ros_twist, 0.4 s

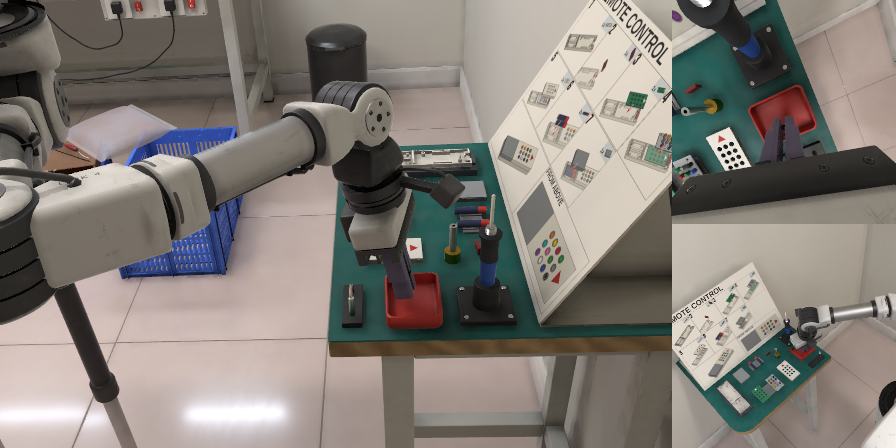R 686 -92 34, 22 -5 -97, -20 -98 0, 5. Base. Camera 669 -721 570, -7 81 -58, 100 4 -7

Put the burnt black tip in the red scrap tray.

twist: {linear: {x: 0.000, y: 0.001, z: -0.012}, angular: {x: 0.00, y: 0.00, z: 0.00}}
gripper: {position: 0.018}
cmd_vel: {linear: {x: 0.000, y: 0.000}, angular: {z: 0.000}}
